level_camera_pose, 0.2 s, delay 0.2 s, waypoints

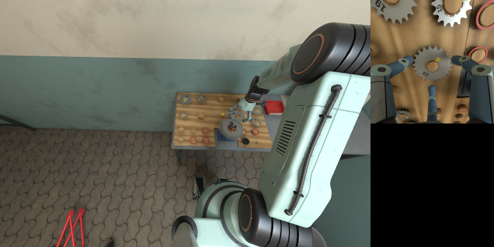R 348 674 421, 0 100 0, -59 0 -81, 88, tips 0 -52 147, 45 26 147, -45 26 147. Base. Camera 1508, 0 89 46, 100 0 0
R587669355500600500441500419088t500500500i500500500m500500500 B500500500

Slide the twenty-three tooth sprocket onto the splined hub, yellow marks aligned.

R587673355500600500441500419088
